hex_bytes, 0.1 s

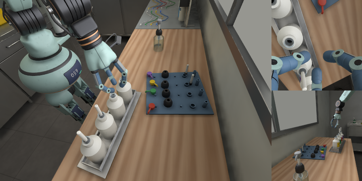R -100 311 320, 22 97 -8, 41 -16 -90, 25, tips 0 -20 146, 18 10 146, -18 10 146. Base. Camera 556, -7 73 68, 100 10 0

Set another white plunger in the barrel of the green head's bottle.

9157A2855800800800D26800800800800800800800800800800800800
